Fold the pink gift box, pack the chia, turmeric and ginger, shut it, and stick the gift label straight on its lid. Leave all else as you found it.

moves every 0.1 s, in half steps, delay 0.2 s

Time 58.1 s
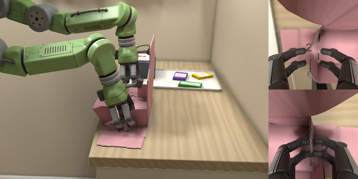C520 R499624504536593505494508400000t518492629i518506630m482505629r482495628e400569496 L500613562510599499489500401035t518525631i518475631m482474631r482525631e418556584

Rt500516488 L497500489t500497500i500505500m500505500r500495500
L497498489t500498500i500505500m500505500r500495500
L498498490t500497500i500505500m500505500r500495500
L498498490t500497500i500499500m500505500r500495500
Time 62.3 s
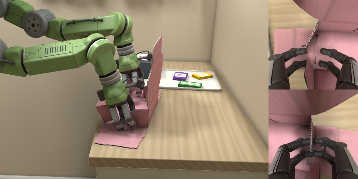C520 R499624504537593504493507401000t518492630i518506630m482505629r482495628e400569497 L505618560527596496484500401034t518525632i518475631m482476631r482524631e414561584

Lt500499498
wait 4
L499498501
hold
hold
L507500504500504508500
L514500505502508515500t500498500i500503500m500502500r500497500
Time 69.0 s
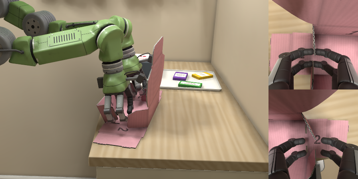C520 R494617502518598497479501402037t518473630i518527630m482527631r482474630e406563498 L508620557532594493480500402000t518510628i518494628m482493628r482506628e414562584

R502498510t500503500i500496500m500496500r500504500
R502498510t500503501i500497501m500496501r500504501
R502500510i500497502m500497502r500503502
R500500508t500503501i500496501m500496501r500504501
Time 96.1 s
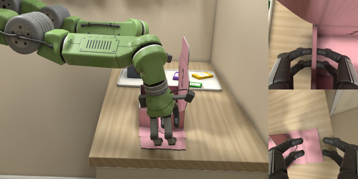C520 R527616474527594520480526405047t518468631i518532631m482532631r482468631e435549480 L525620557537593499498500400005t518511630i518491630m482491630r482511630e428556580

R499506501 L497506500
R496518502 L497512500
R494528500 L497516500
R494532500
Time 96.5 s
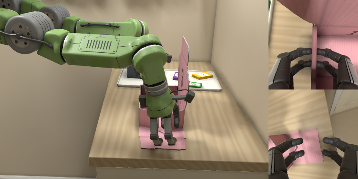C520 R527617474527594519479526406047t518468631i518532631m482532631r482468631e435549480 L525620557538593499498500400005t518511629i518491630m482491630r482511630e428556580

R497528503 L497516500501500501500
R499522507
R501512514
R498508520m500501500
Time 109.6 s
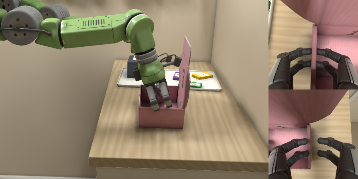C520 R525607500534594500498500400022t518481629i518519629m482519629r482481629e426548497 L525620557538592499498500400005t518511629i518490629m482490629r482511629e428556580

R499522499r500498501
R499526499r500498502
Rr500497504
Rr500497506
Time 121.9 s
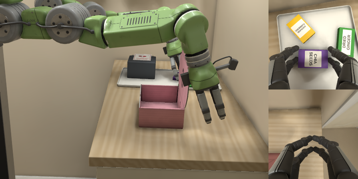C520 R555599469534594499498500400000t518491646i518504646m482506646r482493646e458544488 L556619629536593491476500403080t518548647i518452647m482449646r482551647e459556612

Ri500497498 L476446458500496500500m500508500r500493500
L458460428500492500500r500492500
L446470409500490500500m500509500
Rm500497498 L442472400500488500500r500491500
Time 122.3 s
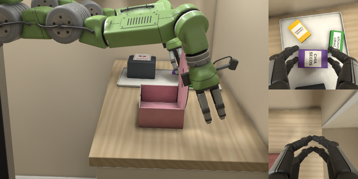C520 R555599469534594499498500400000t518491646i518504646m482506646r482493646e458544488 L553611624537593492478500402080t518548647i518452647m482449646r482551647e456554610

L442476397499488501500m500510500
L442476400499488501500r500490499e448506468
L444476402499490501500m500511500
L444476402499490501500r500489499
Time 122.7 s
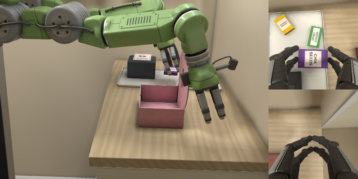C520 R555599469534594500498500400000t518491646i518504646m482507646r482494646e458544488 L541605603538593495487500401080t518548647i518452647m482449646r482551647e443556602

L448478397499490501500m500512500r500489500
L452480396500492500500r500488500
L466486392500494500500m500513500
L477492392499496501500
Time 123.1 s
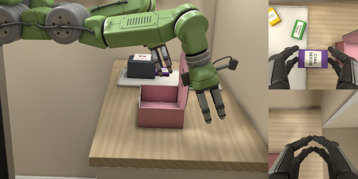C520 R555599469534594499498500400000t518491646i518504646m482507646r482494646e458544488 L531600583538593498494500400080t518548647i518452647m482449646r482550646e432555597

L490496387m500514500r500487500
L494498386
L497498385m500515500
L497496385r500486501
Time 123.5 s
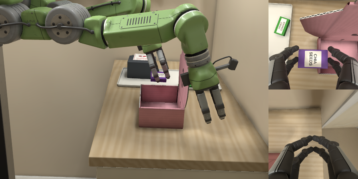C520 R555599469534594499498500400000t518491646i518504646m482507646r482494646e458544488 L527599560538593499497501400080t518548647i518452647m482449646r482550646e432553592

L496498387m500516500r500485501
Rr500503498 L496498395
L497498432m500516499r500484500
Rt500503499
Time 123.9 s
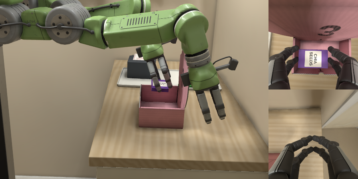C520 R555599469534594499498500400000t518491646i518504646m482507646r482494646e458544488 L527599536537593500497501400080t518548647i518452647m482450647r482551647e440551582

Lm500517499r500483499
hold
Rt500501501i500501501m500502501r500498501 Lm500517499r500482499
hold
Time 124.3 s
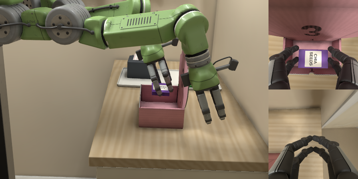C520 R555599469534594500498500400000t518492646i518505646m482506646r482493645e458544488 L527599530537593499497500400080t518548647i518452647m482450646r482550647e442550577

Rt500502500r500499501 L499498501m500518499r500482499
Rt500505497i500491496m500494497r500505497 L500498503r500481499
Rt500516490i500475484m500477486r500522486
Rt500519488i500471480m500473482r500527482 Lm500519499r500480499
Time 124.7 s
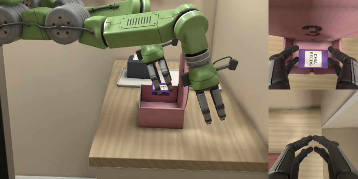C520 R555599469534594500498500400000t518492647i518506647m482508646r482492646e458544488 L527599530537593499496500400080t518548647i518452647m482450646r482550647e442550578

Rt500511493i500481489m500484491r500516491
Rt500504498i500492496m500495498r500505498
Rt500499500i500499500m500502501r500498501 L499510501m500520499r500479499
Ri500499499 L501534501r500479498
Ri500499499 L501554501r500478498
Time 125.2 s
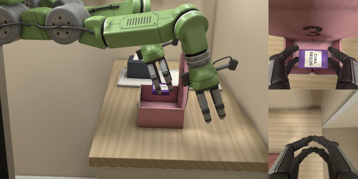C520 R555599469534594500498500400000t518492645i518504645m482506645r482494644e458544488 L527599530537593499496500400080t518548647i518452647m482450646r482550647e442550578

Rt500501499 L503560503m500521499
Ri500498499m500499499 L501556501
Rr500501499 L501550501r500478498
L499540501m500522498
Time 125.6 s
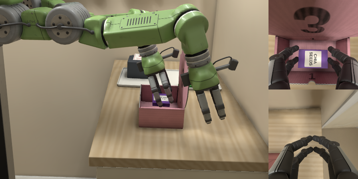C520 R555599469534594500498500400000t518491645i518505646m482507645r482492645e458544488 L528610530537593499496500400080t518548647i518452647m482450646r482550646e443553578

Rm500499500 L500532503r500477498
Rt500502500i500497499r500501500 L499520501t500506500i500493500m500515500r500484500
Rm500498500r500502500 L499510501t500512500i500488500m500509502r500491502
Lt500511500i500489500m500506502r500494502
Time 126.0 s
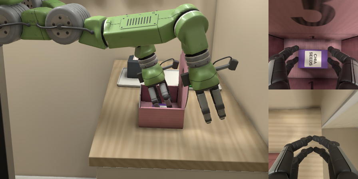C520 R555599469534594500498500400000t518491645i518505646m482507645r482492644e458544488 L528618530537593499496500400081t518548647i518452647m482450646r482550646e443556577

L497498503m500505502r500495502
Lm500503501r500497501
Rm500498499 Lm500501501r500499501
Rr500502499 Li500499500m500500501r500500501
Rt500502499m500497499r500503499 Lm500498500r500502500
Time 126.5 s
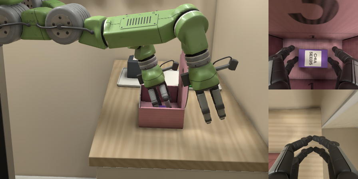C520 R555599469534594500498500400000t518491646i518505646m482507645r482493645e458544488 L528619530537593499496500400105t518560647i518440647m482449648r482551648e443557577

Lm500497500r500503500
Ri500496499 Lm500495499r500504499
Lm500493498r500506498
Lr500506498
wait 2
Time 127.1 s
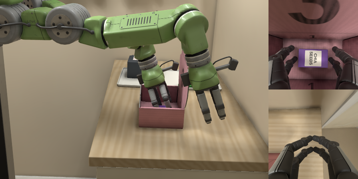C520 R555599469534594500498500400000t518492645i518505646m482506645r482493645e458544488 L528619530537593499496500400105t518560647i518439647m482443648r482556648e443557577

L499458501t500492500i500505500m500505500r500495500
Rm500497499 L497420503t500486500i500511500m500511500r500489500
L499406510i500511500m500512500r500488500
Rr500503499 L498420526i500511500m500511500r500489500
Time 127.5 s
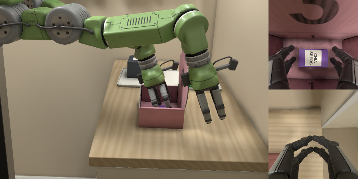C520 R555599469534594500498500400000t518491645i518504646m482506645r482493645e458544488 L528616530537593499496500400102t518558647i518440647m482441647r482559647e443556578

L498450558i500504500m500505500r500495500
L496476589t500497500i500505500m500504500r500496500
L496492608t500504500i500505500m500505500r500495500
Rr500504499 L497494609t500499500i500512499m500512499r500488499
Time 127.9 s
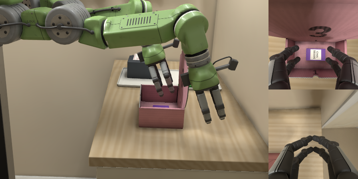C520 R555599469534594500498500400000t518491645i518504646m482506645r482493645e458544488 L528600535538593499496500400078t518547647i518453647m482454647r482546647e441551580

Rm500496499 L496496611i500501500m500500499r500501500
L499496610t500496500i500502500m500501500r500499500
L505498606500496500500i500495500m500494500r500506500
L515500601501494499500r500503500
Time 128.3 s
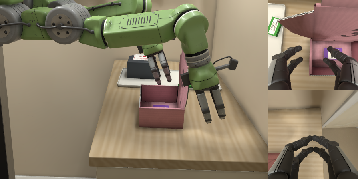C520 R555599469534594500498500400000t518491645i518504646m482506646r482493645e458544488 L528599558538593498496500400070t518546647i518461646m482462646r482538646e434552590

L528504597503490500500m500497500
L542508590501486501500
L558510584500482500500
L567510581501478499500
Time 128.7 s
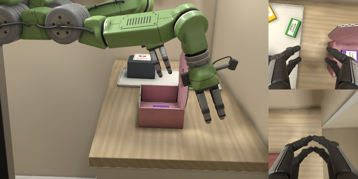C520 R555599469534594500498500400000t518491645i518504646m482506646r482493646e458544488 L531599579538593500500500400072t518544647i518457646m482456646r482543646e432553595

L571512579501476499500
L572512578501476499500
L571512579501478499500
L571510577501478499500
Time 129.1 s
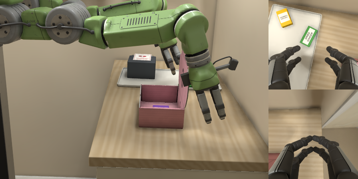C520 R555599469534594500498500400000t518491645i518504646m482506646r482493646e458544488 L544602596537593505514499401072t518544647i518456646m482456646r482543646e444552597

L571510577501478499500
Rm500497499 L572510578501478499500
L571512579501478499500
L572512578500476497500
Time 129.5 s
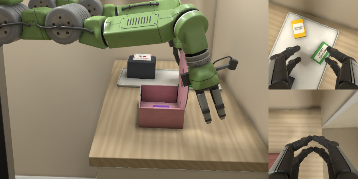C520 R555599469534594499498500400000t518491645i518504646m482506646r482493646e458544488 L559605613535593511530500404072t518544647i518456646m482456646r482543646e460549602

L571512577501476496500
L566510570503478497500
L541504544
L515498514
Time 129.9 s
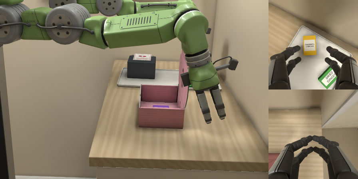C520 R555599469534594499498500400000t518491645i518504646m482506646r482493646e458544488 L574608630533593516545500411072t518544647i518456646m482456646r482543646e477542608

L499498499
hold
L497500497
L500520497
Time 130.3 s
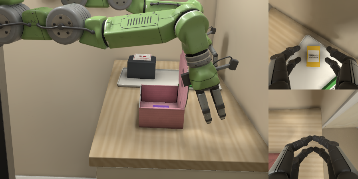C520 R555599469534594499498500400000t518491645i518504646m482506646r482493646e458544488 L580609636532593519550500413072t518544647i518456646m482456646r482543646e484538611

L501540499
L500548500
L500538500
L497522500
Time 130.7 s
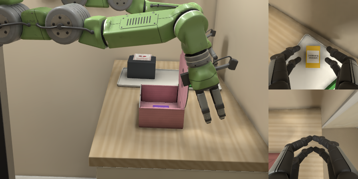C520 R555599469534594499498500400000t518491645i518504646m482506646r482493646e458544488 L580613636532593519550501413072t518544647i518456646m482456646r482543646e485539611

hold
L496498499
Lt500497500i500503500m500503500r500497500
Lt500492500i500509500m500509500r500491500
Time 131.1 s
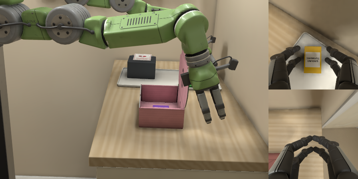C520 R555599469534594499498500400000t518491645i518504646m482506646r482493646e458544488 L581619636533593519550500413072t518544647i518456646m482456646r482543646e486540611

Lt500488500i500512500m500512500r500488500
Lt500488500i500512500m500512500r500488500
Lt500497500i500504500m500504500r500495500
Lt500493498i500510498m500510498r500489498
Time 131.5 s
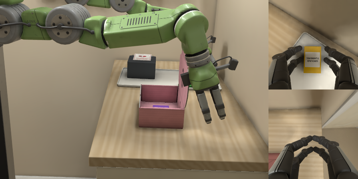C520 R555599469534594499498500400000t518491645i518504646m482506646r482493646e458544488 L581619636533593519550500413057t518536647i518463646m482463646r482538646e487540611

Lt500491498i500513497m500514497r500485497
Lt500492498m500514497
Rt500503500
Rm500496499 Lt500506502i500492503m500502501r500496501
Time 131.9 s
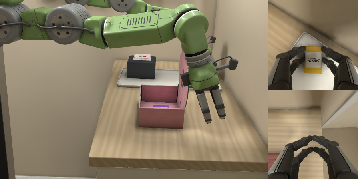C520 R555599469534594499498500400000t518491645i518504646m482506646r482493646e458544488 L581619636533593519550500413035t518526645i518475645m482469646r482533646e487540611

Rt500503499 Lr500495501
Li500492502r500494500
Rm500496498 Lm500505499
L497496500m500505499r500493499
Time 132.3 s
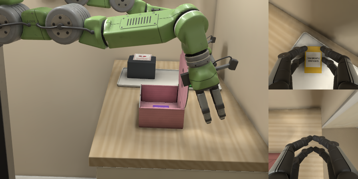C520 R555599469534594500498500400000t518492646i518505646m482506646r482493646e458544488 L581619636533593519550500413038t518528646i518474646m482468647r482532647e487540611

L496474499m500506499
Rt500502499 L490450493500502500500r500492499e483506495
L468448467499510499500m500507499e454534482
L440464441500516500500m500508499r500491499
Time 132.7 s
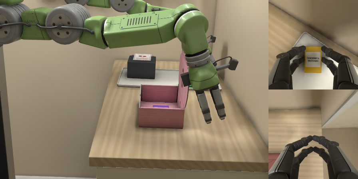C520 R555599469534594499498500400000t518492646i518505646m482506646r482493646e458544488 L581617636532593519550500413042t518529647i518471647m482468647r482532647e486539611

L425476425500520500500r500491498
Rm500497499 L422480419500522500500m500509499
L423482418500522500500m500510498r500490498
L425482419499522501500m500511498
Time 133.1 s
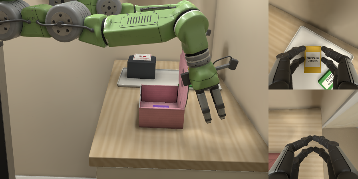C520 R555599469534594500498500400000t518492646i518505646m482506646r482493646e458543488 L571609626535593516541500409042t518529647i518471647m482468647r482531647e472548606

L425482419499524501500r500490498
L423482418500524503500m500512498
L423484418500522503500m500513497r500489497
L423482418499522501500
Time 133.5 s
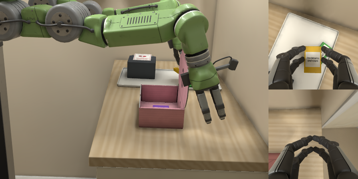C520 R555599469534594500498500400000t518492646i518505646m482506646r482493646e458543488 L556605609537592510526500403042t518529647i518471647m482468647r482531647e455554600

L423482418499522501500m500514497
L426482418499522501500r500488497
L434486415499520501500m500514497
Re503498500 L444488410499518501500m500515497r500487497e468512487
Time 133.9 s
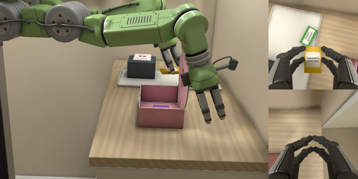C520 R555599469534594500498500400000t518492646i518505646m482506646r482493646e458543488 L540601592538592504510500401042t518529647i518471647m482468647r482531647e440556596

L460492405499512501500e487512485
L475494398499508501500m500515496r500486497e503502479
L489496391m500516496e519492471
L494500388
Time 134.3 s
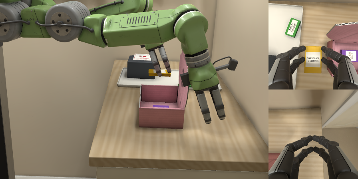C520 R555599469534594500498500400000t518492646i518505646m482506646r482493646e458543488 L528599573538592500498500400042t518529647i518471647m482469647r482531647e432558594

L497500388m500516496r500485497
L497498388m500517496r500484496
L496498390
L496496395
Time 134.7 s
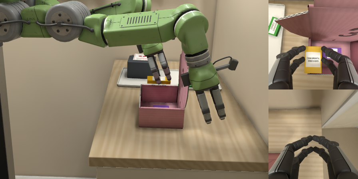C520 R555599469534594499498500400000t518492646i518505646m482506646r482493646e458543488 L527599550537593499497500400042t518529647i518471647m482469647r482531647e437556587

Rr500503499 L498498435m500518495r500483496
hold
L499498501r500482496
Lm500519495
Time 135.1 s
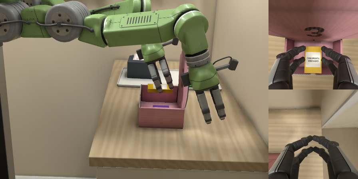C520 R555599469534594500498500400000t518492646i518505646m482506646r482493646e458543488 L527599530537593499497500400042t518529647i518471647m482469647r482531647e443553577

L497498503r500481495
hold
hold
L500528503m500520495r500480495
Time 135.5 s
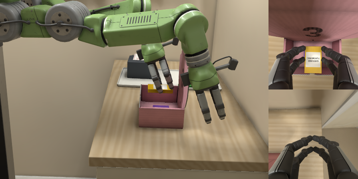C520 R555599469534594500498500400000t518492646i518505646m482506646r482493646e458543488 L527599530537593499497500400042t518529647i518471647m482469647r482531647e443553577

L503556503
L503568503r500479495
L501560501m500521495
L500550503r500479494
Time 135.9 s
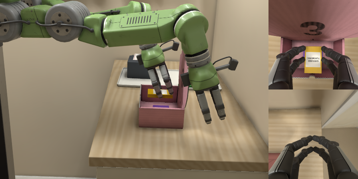C520 R555599469534594500498500400000t518492646i518505646m482506646r482493646e458543488 L527605530537593499497500400042t518529647i518471647m482469647r482531647e443555577

L499534501t500503500i500497500m500518495r500481495
L499516501t500508500i500491500m500512496r500487496
Lt500512500i500488500m500506497r500493497
Rr500504498 Lm500505498r500495498
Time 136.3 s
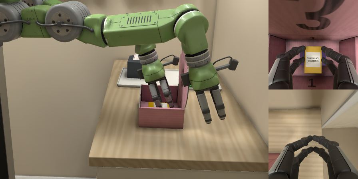C520 R555599469534594500498500400000t518492646i518505646m482506646r482493646e458543488 L528615530537593499497500400043t518530647i518471647m482469647r482531647e443558577

L497498503m500503498r500497498
Rr500504499 Lm500502499r500499499
Lm500500499r500500499
Lm500499500r500502500
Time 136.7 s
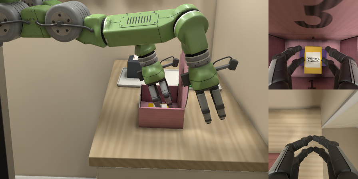C520 R555599469534594500498500400000t518492646i518505646m482506646r482493646e458543488 L528616530537593499497500400066t518541647i518460647m482468646r482532646e443559578

Rm500496498 Lm500497501r500503501
Lm500496501r500504501
Lm500494501r500506501
Lm500494501r500506501
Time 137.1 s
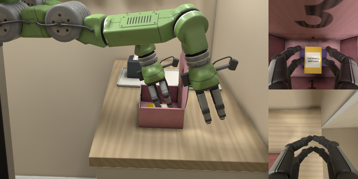C520 R555599469534594500498500400000t518492646i518505646m482506646r482493646e458543488 L528616530538593498497500400067t518542647i518459647m482466645r482534645e443559578

hold
hold
hold
L499458501i500501500m500501500r500499500
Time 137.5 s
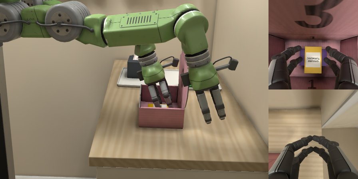C520 R555599469534594500498500400000t518492646i518505646m482506646r482493646e458543488 L528616530537593498497500400067t518542647i518459647m482459647r482541647e443559578

L497418506t500496499i500506499m500506499r500494499
L497414527t500498500i500501500m500501500r500499500
L496442557
L498466585
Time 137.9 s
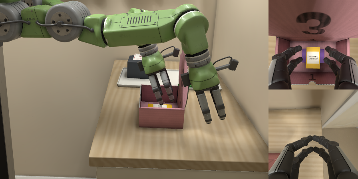C520 R555599469534594500498500400000t518492646i518505646m482506646r482493646e458543488 L528606531538593498496499400062t518540646i518462646m482462646r482538646e443556578

L497484606
L496494616
L497496618
L500496615
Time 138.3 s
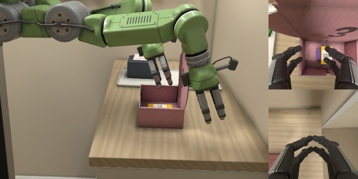C520 R555599469534594500498500400000t518492646i518505646m482506646r482493646e458543488 L528600549538593498496499400063t518540647i518460647m482461647r482540647e438555585

Rm500497498 L504498610503502500500
L521504601503506500500
L540510592503510500500
L564518578500514500500
